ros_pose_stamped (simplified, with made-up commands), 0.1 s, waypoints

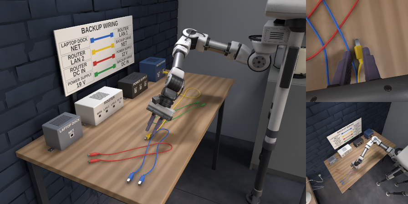R 584 501 38, 26 47 -84, 95 2 30, 20. Base. Camera 158 1284 597, 42 -80 -43, -89 -46 -1
pose: {position: {x: 0.5840, y: 0.5010, z: 0.0383}, orientation: {x: -0.646, y: -0.710, z: -0.273, w: 0.066}}
gripper: {position: 0.0200}
base: {forward: 0.0000, left: 0.0000, turn_left: 0.000}

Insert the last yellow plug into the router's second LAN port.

pose: {position: {x: 0.5827, y: 0.5030, z: 0.0271}, orientation: {x: -0.638, y: -0.716, z: -0.280, w: 0.040}}
gripper: {position: 0.0170}
base: {forward: 0.0003, left: -0.0001, turn_left: 0.000}
